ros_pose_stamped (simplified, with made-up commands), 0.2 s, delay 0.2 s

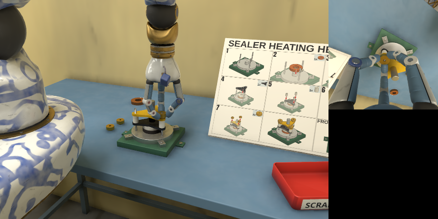R 359 -189 103, 0 0 -100, 6 100 0, 18, tips 0 -16 145, 21 6 147, -11 10 145. Base. Camera -280 -458 404, 85 35 -39, 38 -92 0
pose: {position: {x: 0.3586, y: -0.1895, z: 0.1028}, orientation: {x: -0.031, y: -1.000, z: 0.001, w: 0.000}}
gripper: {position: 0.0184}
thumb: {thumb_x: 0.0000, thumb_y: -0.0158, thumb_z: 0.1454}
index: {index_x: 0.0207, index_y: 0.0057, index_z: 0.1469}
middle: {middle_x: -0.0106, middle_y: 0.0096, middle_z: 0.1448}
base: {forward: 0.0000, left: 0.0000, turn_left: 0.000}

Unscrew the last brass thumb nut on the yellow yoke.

pose: {position: {x: 0.3548, y: -0.1874, z: 0.1039}, orientation: {x: -0.032, y: -0.999, z: 0.001, w: -0.001}}
gripper: {position: 0.0218}
thumb: {thumb_x: 0.0000, thumb_y: -0.0181, thumb_z: 0.1458}
index: {index_x: 0.0230, index_y: 0.0056, index_z: 0.1470}
middle: {middle_x: -0.0116, middle_y: 0.0119, middle_z: 0.1455}
base: {forward: 0.0003, left: 0.0001, turn_left: 0.000}
